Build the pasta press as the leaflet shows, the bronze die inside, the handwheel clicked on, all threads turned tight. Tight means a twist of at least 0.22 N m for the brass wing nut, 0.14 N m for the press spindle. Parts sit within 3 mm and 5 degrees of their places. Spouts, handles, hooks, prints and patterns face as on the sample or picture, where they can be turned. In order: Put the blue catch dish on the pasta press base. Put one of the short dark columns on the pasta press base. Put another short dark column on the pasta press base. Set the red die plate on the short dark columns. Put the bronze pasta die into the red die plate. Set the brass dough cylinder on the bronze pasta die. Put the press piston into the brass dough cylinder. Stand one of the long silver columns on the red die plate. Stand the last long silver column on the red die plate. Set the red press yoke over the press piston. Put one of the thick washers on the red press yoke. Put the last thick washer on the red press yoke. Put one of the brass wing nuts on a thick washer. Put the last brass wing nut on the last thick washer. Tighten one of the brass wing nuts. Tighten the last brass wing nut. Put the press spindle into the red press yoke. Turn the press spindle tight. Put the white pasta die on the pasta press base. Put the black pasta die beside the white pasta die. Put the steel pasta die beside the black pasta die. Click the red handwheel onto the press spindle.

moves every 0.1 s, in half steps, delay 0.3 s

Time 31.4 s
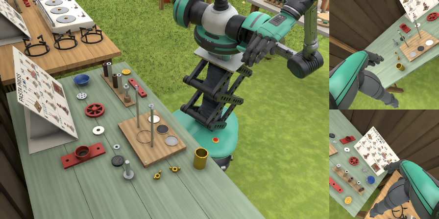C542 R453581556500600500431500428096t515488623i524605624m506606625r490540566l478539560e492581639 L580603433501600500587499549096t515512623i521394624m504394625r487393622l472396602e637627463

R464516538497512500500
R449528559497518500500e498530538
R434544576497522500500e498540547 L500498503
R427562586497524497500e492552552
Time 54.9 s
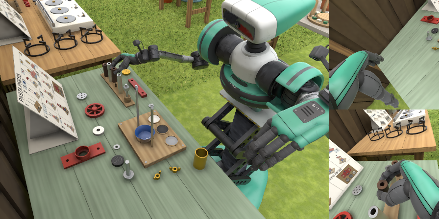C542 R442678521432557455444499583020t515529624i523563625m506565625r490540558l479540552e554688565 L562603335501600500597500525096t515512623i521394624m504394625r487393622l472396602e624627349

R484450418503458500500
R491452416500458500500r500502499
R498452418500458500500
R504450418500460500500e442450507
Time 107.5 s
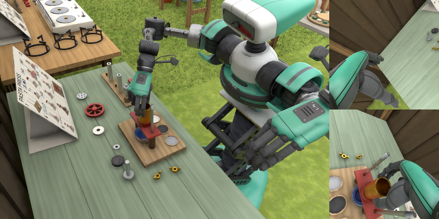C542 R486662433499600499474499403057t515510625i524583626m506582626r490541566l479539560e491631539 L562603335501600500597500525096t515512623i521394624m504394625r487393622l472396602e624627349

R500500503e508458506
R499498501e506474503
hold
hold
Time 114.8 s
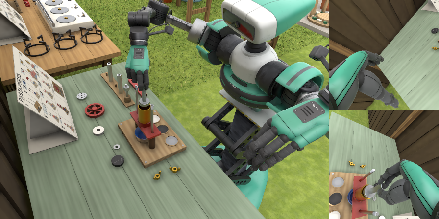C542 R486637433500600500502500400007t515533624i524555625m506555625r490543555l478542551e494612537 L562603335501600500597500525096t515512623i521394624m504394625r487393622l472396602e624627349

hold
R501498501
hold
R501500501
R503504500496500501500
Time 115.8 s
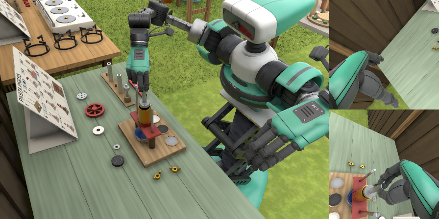C542 R486638433500600498502498400007t515533624i524555625m506555625r490543555l478542551e494613538 L562603335501600500597500525096t515512623i521394624m504394625r487393622l472396602e624627349

R500508500
hold
R501502501
hold
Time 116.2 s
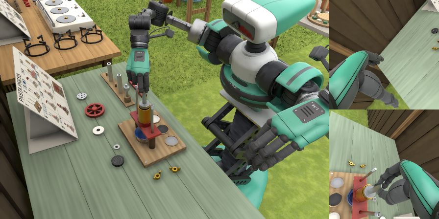C542 R486640433500600498502498400007t515533624i524555625m506555625r490543555l478542551e494614538 L562603335501600500597500525096t515512623i521394624m504394625r487393622l472396602e624627349

hold
hold
R501522501
R501546501t503515495i497490496
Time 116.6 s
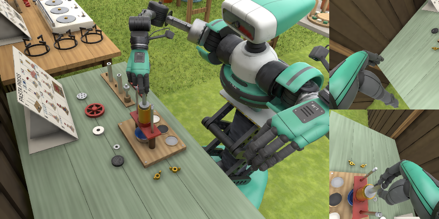C542 R486641433500600498502498400007t515533624i524555625m506555625r490543555l478542551e494614538 L562603335501600500597500525096t515512623i521394624m504394625r487393622l472396602e624627349

R501568501
R500570500e499520510
R503558500e500512508
R501536501t502511497i498492497m500496498
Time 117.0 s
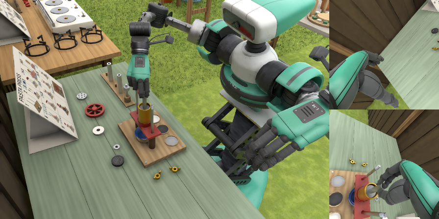C542 R486647433500600498502498400007t515533624i524555625m506555625r490543555l478542551e493616539 L562603335501600500597500525096t515512623i521394624m504394625r487393622l472396602e624627349

R501516501500502500500t501504499i499497499m500498499
R500504500t500499500i500501500m500501500
R500498500500502500500t500499500i500501500m500502500
R501496499500502500500t500498500i500502500m500502500
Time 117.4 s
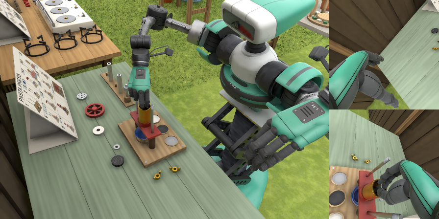C542 R486658433500600498502498400007t516533624i524556625m506555625r490543555l478542551e493620541 L562603335501600500597500525096t515512623i521394624m504394625r487393622l472396602e624627349

Rt500498500i500502500m500502500
Rt500495500i500507500m500507500r500499501l500499501
Ri500507500m500509500r500499502l500500503
Rr500498506l500499504
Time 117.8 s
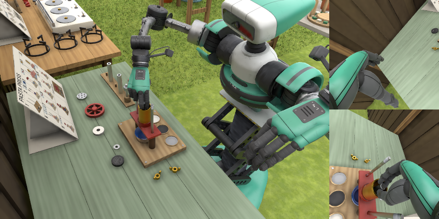C542 R486658433500600498500498400012t515531624i524558625m506557625r490543555l478542551e493620541 L562603335501600500597500525096t515512623i521394624m504394625r487393622l472396602e624627349

Ri500505501m500503501r500499504l501497504
R501490501t499497501i500505501r500498506l501498505
R501470501t499496501r500499505l500500503
R499444501t500491501i500508500m500506500r500499505l500501503
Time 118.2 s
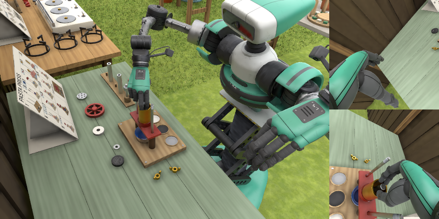C542 R486657433500600498500498400020t515529624i524563625m506566625r490542559l478541554e493619541 L562603335501600500597500525096t515512623i521394624m504394625r487393622l472396602e624627349

R497422506t500495500r500500502l501500502
R490414521i500504500r500500501
R478416544e514476520
R465432568501500499500
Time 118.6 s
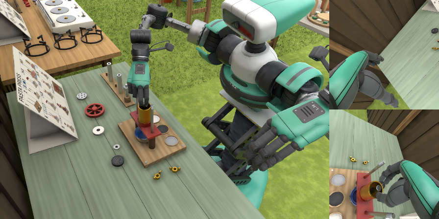C542 R486650433500600498500498400032t515523625i524570626m506569626r490540565l478540559e493618540 L562603335501600500597500525096t515512623i521394624m504394625r487393622l472396602e624627349

R455454586501498499500
R450480594
R447496597
R450504597
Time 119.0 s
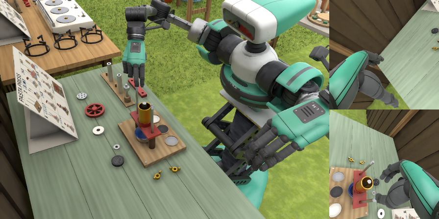C542 R481635443500600498500498400036t515521624i524572626m506572626r490540566l479539560e496614544 L562603335500600500597500525096t515512623i521394624m504394625r487393622l472396602e624627349

R450510597503498500500
R450516597e526520544
R451520596e527516541
R451522596
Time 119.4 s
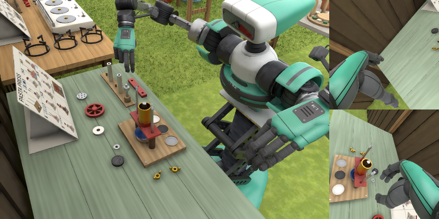C542 R471634462500600498501498400036t515521624i524572626m506572626r490540566l479539560e500619555 L562603335501600500597500525096t515512623i521394624m504394625r487393622l472396602e624627349

R451528593
R451532593
R453534592
R453538592503498500500
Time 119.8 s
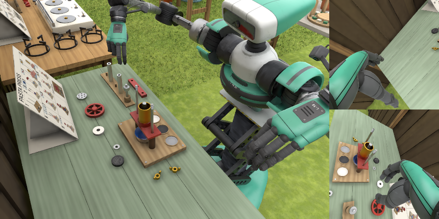C542 R461638482500600499502499400036t515521624i524572626m506572626r490540566l479539560e506623563 L562603335500600500597500525096t515512623i521394624m504394625r487393622l472396602e624626349

R454542590
R453544589
R454546587
R455550586
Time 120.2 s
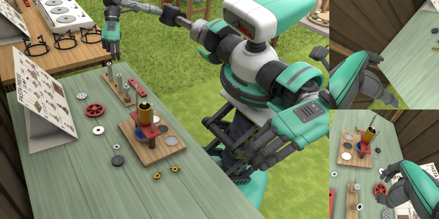C542 R451646501500600499502499400036t515521624i524572626m506572626r490540566l479539560e510627569 L562603335501600500597500525096t515512623i521394624m504394625r487393622l472396602e624627349

R457554584
R458558583
R461562577
R467560563
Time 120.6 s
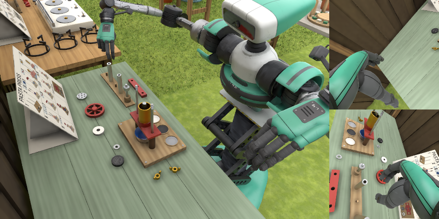C542 R442655518500600500502500400036t515521624i524572626m506572626r490540566l479539560e512629571 L562603335500600500597500525096t515512623i521394624m504394625r487393622l472396602e624627349

R476552544
R487534524
R496516510
hold
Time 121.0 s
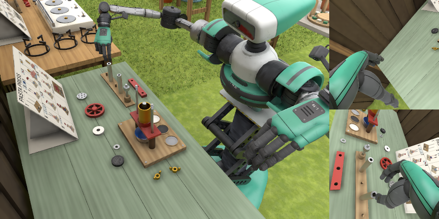C542 R435668533500600500502500400036t515521624i524572626m506572626r490540566l479539560e511631570 L562603335501600500597500525096t515512623i521394624m504394625r487393622l472396602e624627349

hold
hold
R500498500
hold
hold
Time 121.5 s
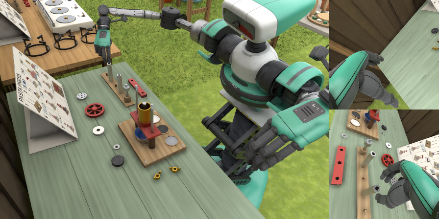C542 R433671535500600500502500400036t515521624i524572626m506572626r490540566l479539560e510632569 L562603335501600500597500525096t515512623i521394624m504394625r487393622l472396602e624627349

R501498499
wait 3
R500514500t500504500i500497500m500498500
R500528500t501509499i500495499m500496499r500500499l500500499
R500540500t500504499i500497499m500498499r499500500l500499500
R500540500t500502500i500497500m500498500
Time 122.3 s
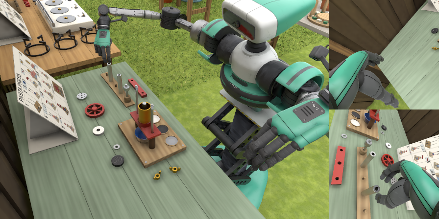C542 R434671535500600500502500400036t515521624i524572626m506572626r490540566l479539560e510632569 L562603335501600500597500525096t515512623i521394624m504394625r487393622l472396602e624627349

R501536501t499502501i500496501m500496501r500500501l500500501
R501528501t500502501
Rt500504500i500494500m500495500
R500504500t500505500i500493500m500494500
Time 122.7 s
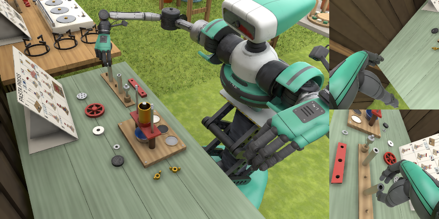C542 R433678535500600500502500400027t515527624i524568625m506569625r490540566l479539560e511633570 L562603335501600500597500525096t515512623i521394624m504394625r487393622l472396602e624627349

Rt500505500i500493500m500494500
Rt500499500i500498500m500494500
Rt500502499i500496499m500499499
Rt501509497i499494498m500497498r500500499l500500499
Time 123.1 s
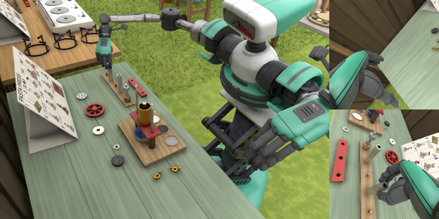C542 R434681535500600500502500400018t515530625i524562626m506563626r490540566l479539560e511633570 L562603335501600500597500525096t515512623i521394624m504394625r487393622l472396602e624627349

Rt501517495i499492497m500496497r500500497l501500497
Rt502519495i498491497m500493497
Rr500500497l501500497
Rt502516495r500500497l501500497
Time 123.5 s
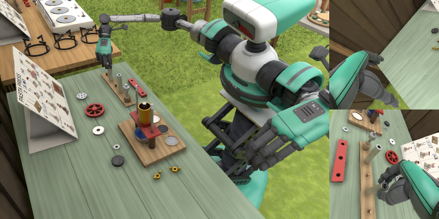C542 R433681535500600500502500400015t515530625i524559626m506560625r490540566l479539560e511633570 L562603335501600500597500525096t515512623i521394624m504394625r487393622l472396602e624627349

Ri498491497m499492497r500500497
Rr500500497l500500498
Rr500500497l500500498
hold
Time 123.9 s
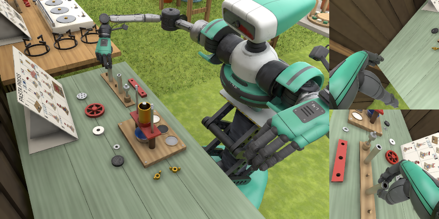C542 R434681535500600500502500400013t515532624i524559626m506561625r490540562l479539556e511633570 L562603335501600500597500525096t515512623i521394624m504394625r487393622l472396602e624627349

Rr500501497l500501498
R500488500
R500466500
R501438496
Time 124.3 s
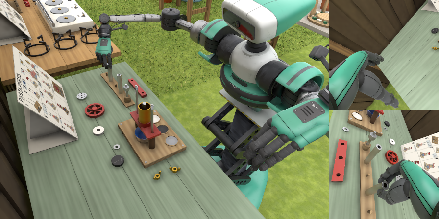C542 R433681535500600500502500400012t515533624i524559626m505560625r491540559l479539554e511633570 L562603335501600500597500525096t515512623i521394624m504394625r487393622l472396602e624627349

R506416489t501515495r499501499l500501499
R514406472
R526406452
R535412432i498490496r500502499l500501499
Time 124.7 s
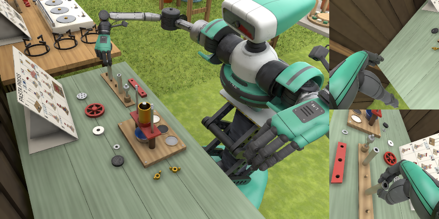C542 R433675535500600500502500400012t515533624i524559626m505560625r491541557l479540552e511632570 L562603335501600500597500525096t515512623i521394624m504394625r487393622l472396602e624627349

R537416424
R540420421499500499500
R542424420
R543428416499502499500
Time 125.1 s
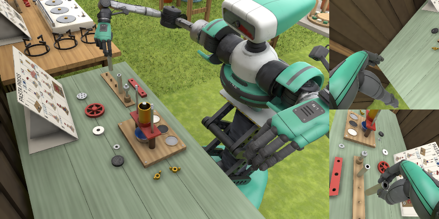C542 R438657526500600500502500400012t515533624i524559626m505560625r490542556l478541551e511630570 L562603335501600500597500525096t515512623i521394624m504394625r487393622l472396602e624627349

R543430413e485482484
R545434411500506500500e483478483
R546438410500508500500e483478477
R547442408500512500500e482480473
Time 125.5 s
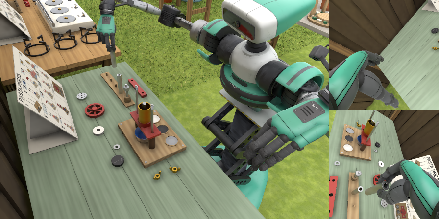C542 R446642510500600500502500400012t515532624i525558625m505560625r490543556l478542551e509628568 L562603335501600500597500525096t515512623i521394624m504394625r487393622l472396602e624627349

R546444407497512500500e480478469
R546450404497514500500e480472466
R549454401500514500500
R550458400500516500500
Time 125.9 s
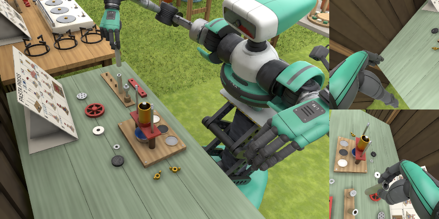C542 R455629491500600500496500400012t515532624i525558625m505560625r490543556l478542551e505623563 L562603335501600500597500525096t515512623i521394624m504394625r487393622l472396602e625626349

R553464400500516500500
R553472400499514499500
R552482399499512499500e481470443
R545496411499510501500e486474452
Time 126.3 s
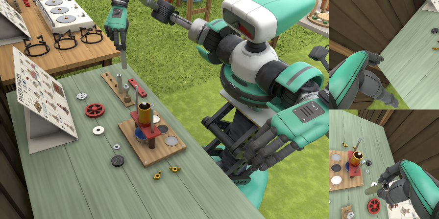C542 R465620471500600500486500401012t515532624i525558625m505560625r490543556l478542551e500618555 L562603335501600500597499525096t515512623i521394624m504394625r487393622l472396602e624627349

R535512432499508501500e492484469
R520514461
hold
R501502499
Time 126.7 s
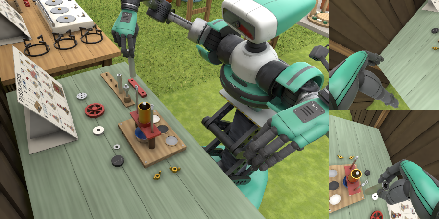C542 R475616452501600500478500402012t515532624i525558625m505560625r490543556l478542551e496612544 L562603335501600500597500525096t515512623i521394624m504394625r487393622l472396602e624627349

hold
hold
R504504501500500503500
R507510501499500504500
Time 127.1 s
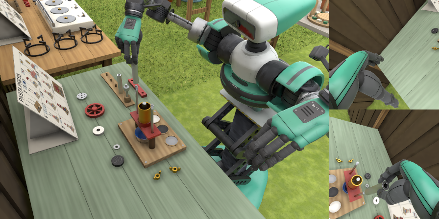C542 R477618446500600499476500403012t515532624i525558625m505560625r490543556l478542551e496611542 L562603335501600500597500525096t515512623i521394624m504394625r487393622l472396602e624626349

R504514501
R501512501
R500510500
R500510500
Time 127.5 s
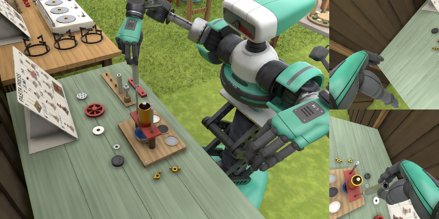C542 R478619446499600499476499403012t515532624i525558625m505560625r490543556l478542551e496612542 L562603335501600500597500525096t515512623i521394624m504394625r487393622l472396602e624626349

R500508500i497491497m501492496
R501508501
hold
hold
